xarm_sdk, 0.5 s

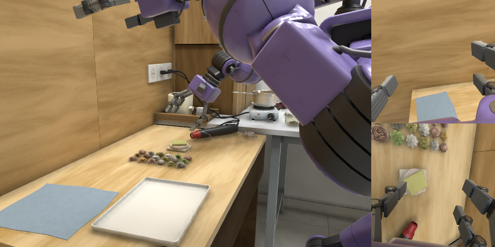R 637 -174 118, 56 15 -81, 83 -16 54, 96. L 597 341 434, 97 -9 -22, -6 -99 13, 128. Camera 215 876 364, 35 -91 -23, -93 -36 0
right.set_servo_cartesian([637.3, -173.5, 118.3, 146.4, -12.3, 87.2])
right.set_gripper_position(637)
left.set_servo_cartesian([596.6, 340.8, 434.0, 150.1, -75.0, 25.8])
left.set_gripper_position(850)

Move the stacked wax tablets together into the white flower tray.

right.set_servo_cartesian([628.8, -171.0, 98.5, 147.1, -1.7, 90.5])
left.set_servo_cartesian([596.6, 340.8, 434.0, 150.0, -75.0, 25.8])
